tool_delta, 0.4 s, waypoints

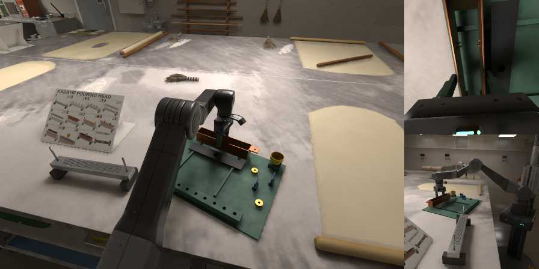R 100 614 754, 0 100 0, -52 0 -85, 66. Base. Camera 677, 0 61 79, 100 0 0

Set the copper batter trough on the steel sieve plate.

R499500503499500499460 B500499500
